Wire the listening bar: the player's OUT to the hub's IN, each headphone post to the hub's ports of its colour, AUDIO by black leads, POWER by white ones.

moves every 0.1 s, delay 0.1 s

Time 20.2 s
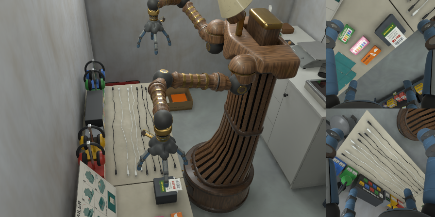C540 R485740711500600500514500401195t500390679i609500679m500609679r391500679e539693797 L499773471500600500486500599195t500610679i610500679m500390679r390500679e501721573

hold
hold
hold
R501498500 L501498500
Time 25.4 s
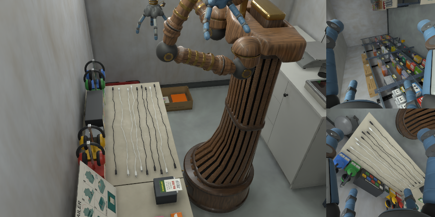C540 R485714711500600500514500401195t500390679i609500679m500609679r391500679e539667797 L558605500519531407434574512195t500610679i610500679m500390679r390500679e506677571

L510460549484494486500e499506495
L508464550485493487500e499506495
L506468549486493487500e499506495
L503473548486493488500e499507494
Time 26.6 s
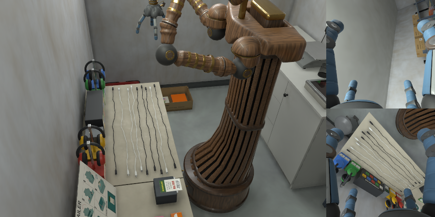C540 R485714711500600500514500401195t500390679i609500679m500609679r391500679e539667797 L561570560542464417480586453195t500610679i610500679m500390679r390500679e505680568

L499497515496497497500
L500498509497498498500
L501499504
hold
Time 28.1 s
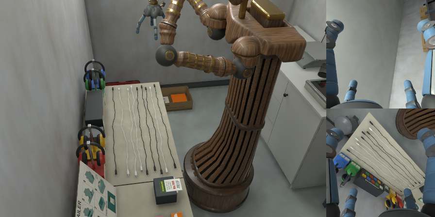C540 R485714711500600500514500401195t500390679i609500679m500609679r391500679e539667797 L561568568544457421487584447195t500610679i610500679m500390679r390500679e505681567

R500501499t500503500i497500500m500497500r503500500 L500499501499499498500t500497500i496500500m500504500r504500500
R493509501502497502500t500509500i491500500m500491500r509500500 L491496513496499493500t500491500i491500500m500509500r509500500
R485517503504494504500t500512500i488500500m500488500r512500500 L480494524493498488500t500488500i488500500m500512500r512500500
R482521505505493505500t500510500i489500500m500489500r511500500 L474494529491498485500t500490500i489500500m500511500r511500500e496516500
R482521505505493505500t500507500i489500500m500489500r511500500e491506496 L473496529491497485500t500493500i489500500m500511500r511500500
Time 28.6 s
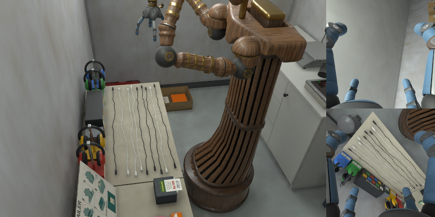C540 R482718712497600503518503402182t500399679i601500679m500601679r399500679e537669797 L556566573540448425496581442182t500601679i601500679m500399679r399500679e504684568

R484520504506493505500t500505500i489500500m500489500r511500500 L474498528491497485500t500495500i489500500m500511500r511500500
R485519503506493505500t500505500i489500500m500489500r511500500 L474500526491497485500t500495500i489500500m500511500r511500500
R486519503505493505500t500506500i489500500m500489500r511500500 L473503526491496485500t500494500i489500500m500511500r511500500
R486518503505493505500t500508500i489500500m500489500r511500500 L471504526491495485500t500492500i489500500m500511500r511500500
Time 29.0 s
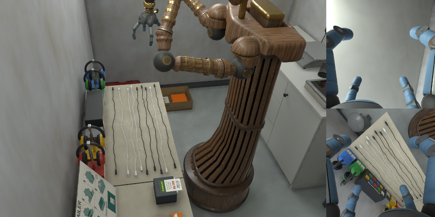C540 R473727715491599510528513405160t500408679i587500679m500587679r413500679e533672796 L543565587529430435516571432160t500593679i587500679m500413679r413500679e502691568

R486518503506493504500t500508500i489500500m500489500r511500500 L469506526491495486500t500492500i489500500m500511500r511500500
R487517503506492504500t500509500i489500500m500489500r511500500e491504495 L469509525491496486500t500491500i488500500m500512500r512500500e499519493
R487516502505492504500t500509500i489500500m500489500r511500500e493504496 L469511523491495485500t500491500i488500500m500512500r512500500
R488516501505492504500t500509500i488500500m500488500r512500500 L469512521491494485500t500491500i488500500m500512500r512500500
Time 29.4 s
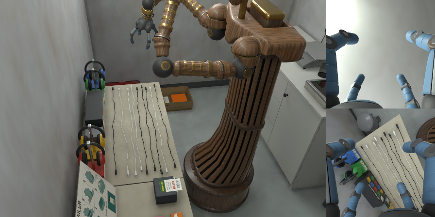C540 R466736717484597517538522410137t500417679i574500679m500574679r426500679e530675795 L528567600517417447535556425137t500583679i574500679m500426679r426500679e501699567

R489516501506492504500t500509500i488500500m500488500r512500500 L469514521492494486500t500491500i488500500m500512500r512500500
R489515502506492504500t500509500i488500500m500488500r512500500 L467516521492494486500t500491500i488500500m500512500r512500500
R490515501505493504500t500511500i487500500m500487500r513500500 L467518519491494486500t500489500i488500500m500512500r512500500
R490514500505493503500t500512500i487500500m500487500r513500500 L467521518491494486500t500488500i487500500m500512500r512500500e503518487
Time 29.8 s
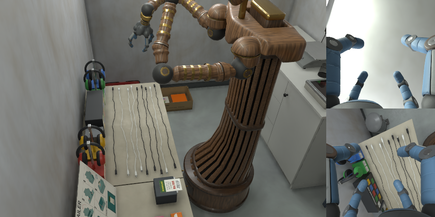C540 R461742718478595522546530417115t500428679i562500679m500562679r438500679e527677794 L515572610504410457551539423115t500573679i562500679m500438679r438500679e501707565

R491514499505492503500t500512500i487500500m500487500r513500500e492503494 L467523516491494486500t500488500i487500500m500513500r513500500
R491513500506492503500t500513500i487500500m500487500r513500500 L467524514491494486500t500487500i487500500m500513500r513500500
R492512500506492503500t500513500i487500500m500487500r513500500 L468525513491494486500t500487500i487500500m500513500r513500500
R492514499505492503500t500513499i487500499m500487499r513500499 L468528513491493486500t500487500i487500500m500513500r513500500
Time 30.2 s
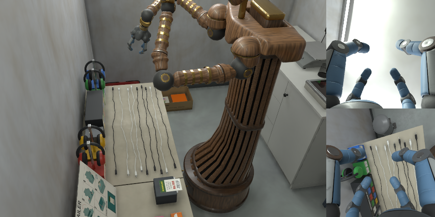C540 R455750719470591528555540427081t500444679i545500679m500545679r455500679e524678792 L496583620486405471565513425082t500556679i545500679m500455679r455500679e502715559

R492513498505492503500t500513499i486500499m500486499r514500499 L468529512491493487500t500487500i487500500m500513500r513500500
R493512498505492503500t500513500i487500500m500487500r513500500 L468532510491493487500t500487499i487500499m500513499r513500499
R493511498505492503500t500512500i488500500m500488500r512500500 L469533508491493486500t500487499i488500499m500513499r513500499
R494511497505492503500t500512500i495500500m500495500r505500500 L470534507491494486500t500487500i494500500m500506500r506500500e507515486
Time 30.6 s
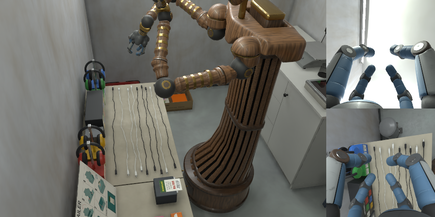C540 R450756719463588531562548438049t500461679i529500679m500529679r470500679e522681791 L481597626470406482573489433050t500539679i530500679m500470679r470500679e504723555

R494511497506492502500t500512500i495500499m500495499r505500499 L471536505491494487500t500489500i495500500m500505500r505500500e508514485
R494511497506491502500t500504500 L471538503491493487500t500495500i498500499m500502499r502500499e508515486
R494510496505491503500t500504497i489500495m500489495r511500495 L471539502491493487500t500496497i489500495m500511495r511500495e509514484
R495511496505492502500t500503500i499500500m500499500r501500500 L473540501491493487500t500498500i499500500m500501500r501500500e509513486
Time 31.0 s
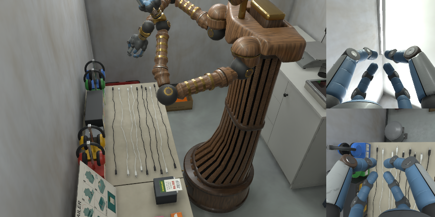C540 R446761719457584533568554450028t500474679i522500679m500522679r478500679e519682789 L466613630453412491575465444028t500525679i522500679m500478679r478500679e507729548

R496510496505492502500t500504499i496500498m500496498r504500498 L475541500491493487500t500497499i497500499m500503499r503500499e510514484
R496510495505492502500t500510496i489500494m500489494r511500494 L476543498491493487500t500491496i490500494m500510494r510500494e510512484
R496510495505492502500t500501501i503500502m500503502r497500502 L478543496491494487500t500484491i477500486m500523486r523500486
R497509495505492502500t500501500i500500501m500500501r500500501 L481539495492495488500t500502502i504500502m500496502r496500502
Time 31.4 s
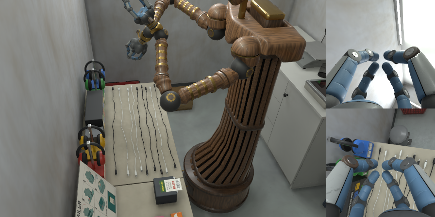C540 R443766717450580533571560463017t500479677i515500676m500515676r485500676e517683787 L453632631438422496572444459018t500521677i516500676m500484676r484500676e511735542

R499504497t500505498i492500496m500492496r508500496 L490522497495497492500t500502502i500499501m500500501r500499501
Rt500501500i501500500m500501500r499500500 L498506499t500506504i507499504m500494504r493499504
Rt500498502i507500503m500507503r493500503 Li505500502m500496502r495500502
Lt500502503i508500504m500493504r492500504
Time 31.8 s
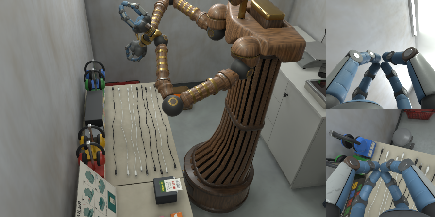C540 R442769716447578533573562471009t500484676i512499674m500512675r488499674e516684786 L447644630429429499567433467013t500519677i513500675m500486675r487500675e514737538

Rt500497502
Lt500500501
R502498497 Lm500498500
L502498498
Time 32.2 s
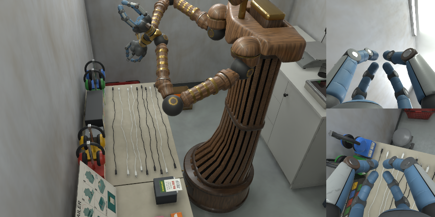C540 R442769716447578533573562471022t500479679i521500679m500521679r479500679e516684786 L447644630429429499567433467021t500521679i520500679m500480679r480500679e514737538

hold
hold
hold
R500503497503496501500 L493519496496497495500
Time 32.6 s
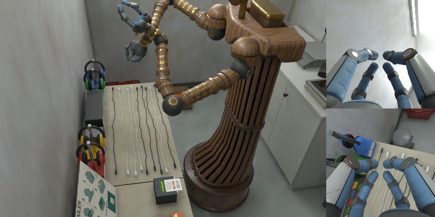C540 R442768716447578533573562471023t500479679i521500679m500521679r479500679e515684786 L447643630429429499567433467023t500521679i521500679m500479679r479500679e514737538

R498508494505493502500 L485539493492495490500
R497509492505492502500 L483546490491494488500
R497509492505492502500 L484546489491494488500e512506485
R498509493505491502500 L487546489491494488500e512504484
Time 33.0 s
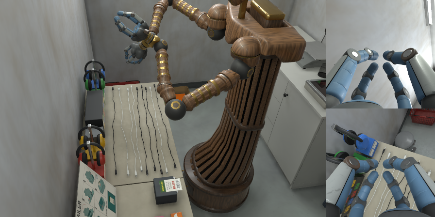C540 R440772714442575533574565483023t500479679i521500679m500521679r479500679e513684784 L440660628420440501559421480023t500521679i521500679m500479679r479500679e517740534

R499509493505491502500 L489546489491495488500
R499508493506492502500 L490546488491495487500
R499508493506492502500 L491546486491495487500
R500508491505491502500 L493547485492495488500
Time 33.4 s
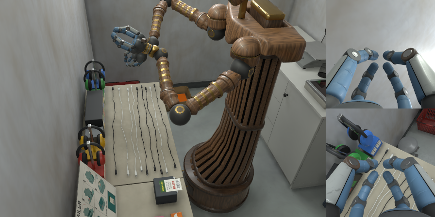C540 R439776711436570531573568498023t500479679i521500679m500521679r479500679e511685782 L434681623411455502545411497023t500521679i521500679m500479679r479500679e522743527

R500508491505492502500e492501491 L495548485492495488500
R500508492505492502500 L497547485491495487500
R501507491505491502500 L499546484491496487500
R502508491505492501500 L501546483492496488500
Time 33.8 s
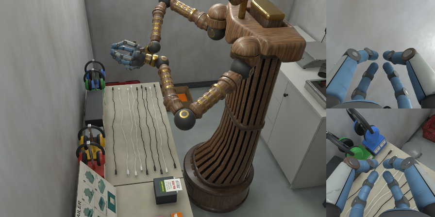C540 R438780707430566528571569513023t500479679i521500679m500521679r479500679e508686778 L431703617404472500528405512023t500521679i521500679m500479679r479500679e528745521

R502508491505492501500 L502546482492496488500
R501507489505491502500 L503546481492496487500
R502507490505491502500 L505546481492496487500
R503507490505492502500 L507546481492496487500
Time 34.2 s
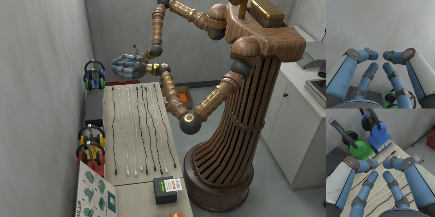C540 R438783703425562523567569527023t500479679i521500679m500521679r479500679e505687776 L432725609401489496509404525023t500521679i521500679m500479679r479500679e535747514

R503507490505492502500 L509545481492496488500
R504508489505492502500 L511544480492497488500
R504508489505491502500 L512544480493497487500
R504507489504491502500 L514543480493497487500
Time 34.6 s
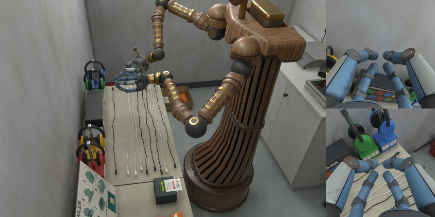C540 R438787699422559519561569539023t500479679i521500679m500521679r479500679e503688772 L435743601400504492494407536023t500521679i521500679m500479679r479500679e541747509

R505506490504492502500 L516542480493497487500
R506507490505492502500 L517542480493497487500
R506507488505491502500 L519541479493497487500
R506507488505491502500 L521541479493498487500
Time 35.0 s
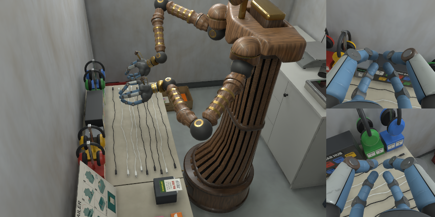C540 R440790693417555512552567553023t500479679i521500679m500521679r479500679e500690769 L442766591404523486473416547023t500521679i521500679m500479679r479500679e547747504

R506506489505492502500 L522540479493498486500
R507506488504492502500 L524538479493498486500
R507506489504492502500 L525537480494498487500
R508506489505491502500e496511496 L527537480494498487500
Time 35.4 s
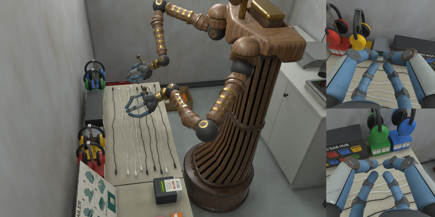C540 R442793688415552506544564563023t500479679i521500679m500521679r479500679e497691765 L450782582409538481458427554023t500521679i521500679m500479679r479500679e553744499

R508506489505492502500e498520504 L526534482495498487500
R506504493502495501500e500516506 L517520489497499492500
L506506497
hold
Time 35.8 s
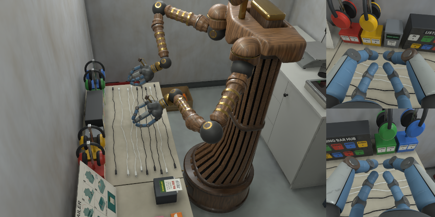C540 R444796684414550500536561571023t500479679i521500679m500521679r479500679e497697766 L460796574417550476447438558023t500521679i521500679m500479679r479500679e558743496

hold
hold
hold
R501499501 L501499502
R501499502 L501499503
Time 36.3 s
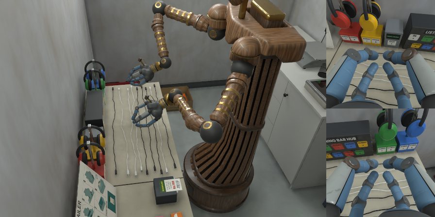C540 R444796683414550500535561571023t500479679i521500679m500521679r479500679e497697766 L460796574417550476446438558023t500521679i521500679m500479679r479500679e558743496

hold
hold
hold
R504493501499507498500 L503493500502493498500
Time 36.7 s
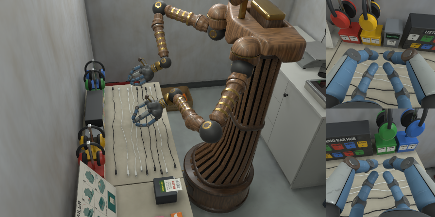C540 R444796684414550500535561571023t500479679i521500679m500521679r479500679e497697766 L460796575417550476446438558023t500521679i521500679m500479679r479500679e557743497

R506487501497514496500 L506487500504485496500
R507485500496517495500 L508485500505482496500
R507485500497518494500 L508485500505482496500
R508485500497518494500 L508484500505483496500
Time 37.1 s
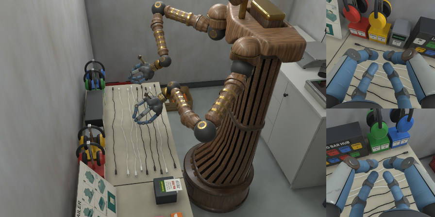C540 R447791685418556514552562559023t500479679i521500679m500521679r479500679e495697764 L463791574426556463433438541023t500521679i521500679m500479679r479500679e551747501

R508485501497517495500 L508485500504483495500
R506487501497515496500 L507487499504484496500e477500517
R505489501497513496500 L506489500503487497500e475476510
R505490501498512496500 L505489500503488497500e470447507
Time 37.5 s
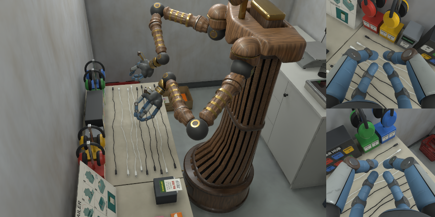C540 R449786685427562528567560544023t500479679i521500679m500521679r479500679e493698760 L466786573438563453423441522023t500521679i521500679m500479679r479500679e543750509

R506488501498514496500e495493487 L506487499504486496500e469433509
R507486501497516495500e496482483 L507485499505483496500e474439511
R507485500496517495500e497476482 L508484499505482495500e478450513
R507485501497517494500e498479484 L508484499506482495500e485459512
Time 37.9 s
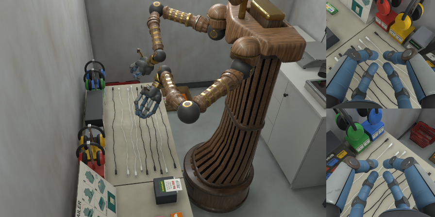C540 R452781686440569541580556522023t500479679i521500679m500521679r479500679e492695755 L469781572454569444417444499023t500521679i521500679m500479679r479500679e531726512

R507484501497517494500e499485488 L508484499506483495500e489465510
R507485502496517494500e500486489 L508485498505483495500e493471510
R507486502496517494500e501483490 L507485499505483495500e495475509
R507485502497517494500e501488492 L507485498506483495500e495477507
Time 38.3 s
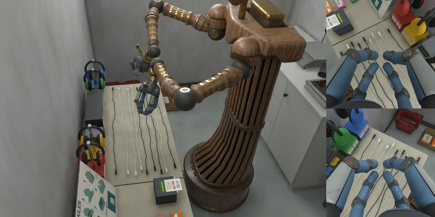C540 R456775687458576550587549498023t500479679i521500679m500521679r479500679e492686750 L472775571475576440417451473023t500521679i521500679m500479679r479500679e526710516

R508485501497517494500e500497496 L508485498506483495500e497478505
R507486501496516495500 L507485498505484496500e498479506
R504492502498510497500 L505491500503490498500e498487505
R502497501 L503497501501496499500
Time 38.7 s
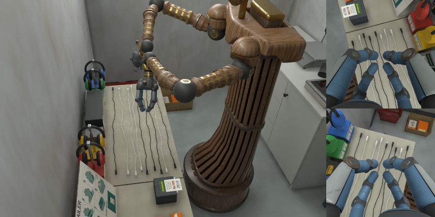C540 R459769687477582553587541474023t500479679i521500679m500521679r479500679e492682749 L476769570494582442424459450023t500521679i521500679m500479679r479500679e526699518

L502499500
hold
hold
hold
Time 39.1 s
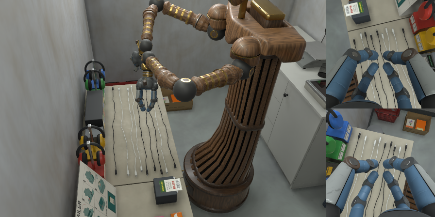C540 R459769687478582553587541473023t500479679i521500679m500521679r479500679e492682749 L476769571495582443424460449023t500521679i521500679m500479679r479500679e526698518

L501500500
hold
hold
hold
R505517512499502500500t500496500i504500500m500504500r496500500 L498516487500498500500t500504500i504500500m500496500r496500500e504489498
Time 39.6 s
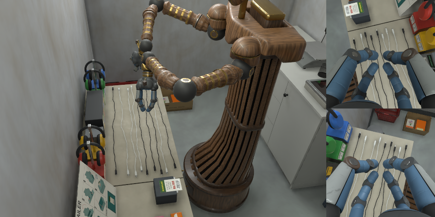C540 R459769687478582553587541474023t500479679i521500679m500521679r479500679e492682748 L476769570495582443424460449023t500521679i521500679m500479679r479500679e526698518

R509534523498504500500e502509514 L494533473501497500500e509477497
R510541528498505500500e504504513 L492539468502496500500e508476497
R510539528498505499500e503510515 L492538469502496501500e507494494
R510539527498504499500e503520519 L493539468502496501500e506515489
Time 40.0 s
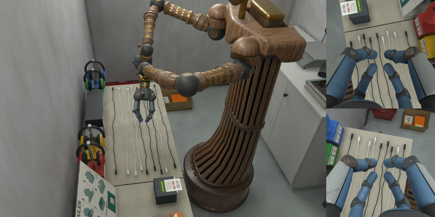C540 R462781695481582553586541468030t500475679i524500679m500524679r476500679e493684753 L473781561498582443426460446030t500525679i524500679m500475679r476500679e528691517

R510539527498504500500e503524520 L493539468503496501500e507524488
R510539526498505500500e504525520 L492539469503496501500
R510540527498505499500e505525520 L493539469502496501500
R510539527498504499500 L493538469501496501500
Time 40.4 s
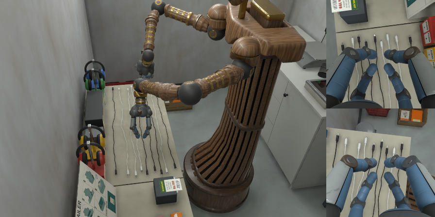C540 R467801708486584552583538460030t500475679i525500679m500525679r475500679e495693762 L469800546502584446431462439031t500525679i525500679m500475679r475500679e531698512

R510539527498504500500 L493538469501496501500e507534490
R510539527498505500500e510536523 L492539470502497501500e506536490
R510539526498505500500e510534521 L493540470502497501500
R510539527498504500500 L493539469501496501500
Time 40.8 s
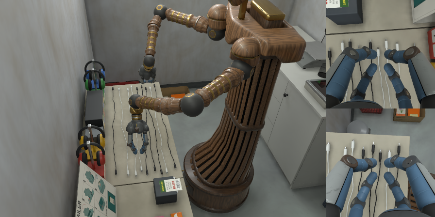C540 R470816719490585551581537455030t500475679i525500679m500525679r475500679e499706772 L465816534505585448434464434031t500525679i525500679m500475679r475500679e534712508

R510539527499504500500 L492539469501496501500
R510539527499503500500 L492540471501498501500
R510537525 L494538473501499501500
R507530516 L497531484
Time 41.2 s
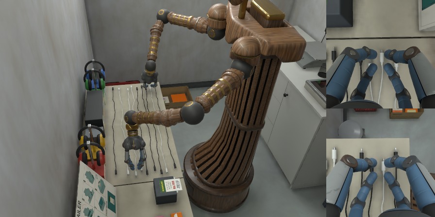C540 R474834730493586550578536449030t500475679i525500679m500525679r475500679e504717779 L461834520507586450438465430031t500525679i525500679m500475679r475500679e536723508

R503520505 L499521496e496514506
R501510500 L501510501
R501503500500500500500
L502501501
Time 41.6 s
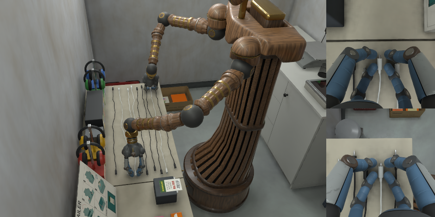C540 R476844734493587549578536449029t500475679i525500679m501524678r476499678e506723781 L460843516507587450438465430028t500525679i525500679m500477678r476500679e535729509

hold
Rm498503502r497502502 Lm500498502r498499501
Rm498504502 Lm499497502
Rt500503500i497500500m498501502r499502502 Lt500496500i497500500m499500501r501499501
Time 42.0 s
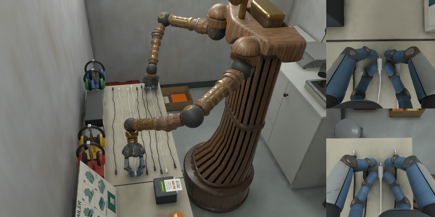C540 R476844734493587549578535449028t500475679i525500679m501523678r477499678e506723781 L460844516507587450438465430029t500525679i525500679m500477678r476501678e535730509

R500502501t500505500i495500500m499497501r503502501 L502501501t500494500i495500500m500504501r504499501
R500504502t500505500 L502502501t500494500i495500500
R500505501t500506500i495500500m499497501r503501501 L502504501t500494499i494500499m500504500r504499500
R501505500t500505500i495500500m498503502r497501502 L501505502t500498499i497500499
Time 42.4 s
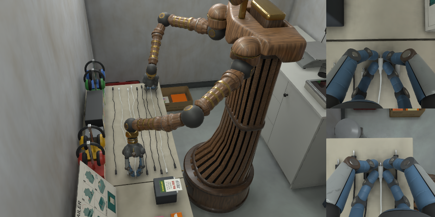C540 R476845734493587549578535449018t500480679i521500679m502518677r482498677e506723781 L460844516507587450438465430018t500519679i520500679m501481678r481501678e536730509

Rt500501499i498500499m497501501r499502501 Lt500497498i496500497m498503498r503498498
Rt500501498i497500498m497500500r500503500 L501503501i497500498r501497499
R501503501i498500498 Lt500499499i498500499
R501502501 L501500501m497500500
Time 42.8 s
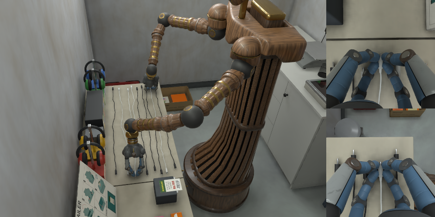C540 R476845734493587549578535449013t500483678i517500678m503516676r484497676e506724781 L460845516507587450438465430012t500516677i516500677m504485676r485503676e535731509

R501497501 L502495501
R501491501500499500500 L501490501500501500500
R500486499500493500500 L500484502500508500500m497501500
R499483496500486500500 L498482504500514500500
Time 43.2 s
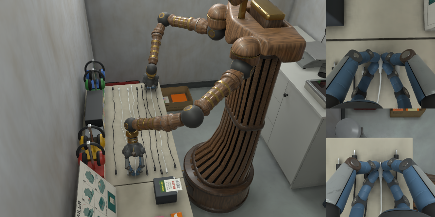C540 R476843734492587549579535451014t500484677i516500677m502518678r482498678e506723781 L460843516506587450437465431013t500516677i516500677m502483677r483502677e536730508

R496486492500483500500 L493486506500517500500
R490491489500483500500e492486490 L486491507500518500500
R487495487500483500500 L483495508500518500500e494492504
R487496485500482500500 L482497508500517501500
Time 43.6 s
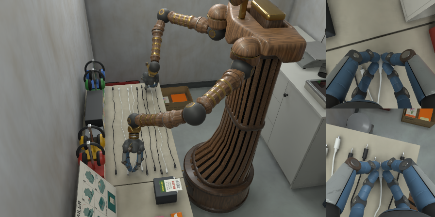C540 R473838731482587546588535469014t500484677i516500677m502518678r482499678e505716780 L456838519495586450423465447014t500516677i516500677m502482678r483501677e537724506

R488497486500482500500 L483497510500517501500
R490499486500483500500 L485498511500518500500
R490499485499483501500 L485498512500518500500
R491499484499483501500 L486499512500517501500
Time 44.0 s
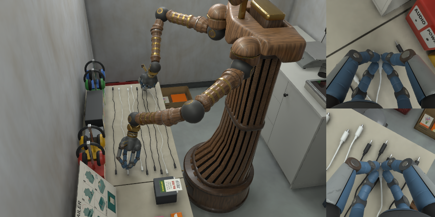C540 R466838724471587540594535494014t500484677i516500677m502518678r482499678e502712776 L448837523482586453411465470014t500516677i516500677m502482678r483501677e536721507

R493500483500483500500 L487500513501517501500
R494501482500482500500 L488501514501518500500
R494502482499482500500e500505500 L488502515500518500500e495498504
R495502482499483501500e504513506 L489502516500518501500e494498505
